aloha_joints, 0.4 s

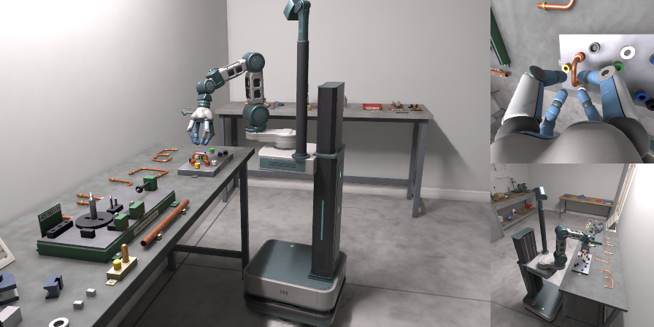R joints -9 -37 -5 125 -23 44 -169, 383 342 146, -3 38 -93, -60 -75 -28, 34, tips 0 -26 158, 26 0 158, 0 26 158, -26 0 158. Torso joints 578. Base. Camera -564 1973 606, 38 -88 -29, -92 -40 -2
[-0.164, -0.637, -0.095, 2.175, -0.406, 0.760, -2.951, 0.21, 0.000, -0.026, 0.158, 0.026, 0.000, 0.158, 0.000, 0.026, 0.158, -0.026, 0.000, 0.158, 0.578, 0.000, 0.000, 0.000]

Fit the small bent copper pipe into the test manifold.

[-0.164, -0.628, -0.091, 2.167, -0.406, 0.767, -2.922, 0.21, 0.000, -0.026, 0.158, 0.026, 0.000, 0.158, 0.000, 0.026, 0.158, -0.026, 0.000, 0.158, 0.578, 0.000, 0.000, 0.001]
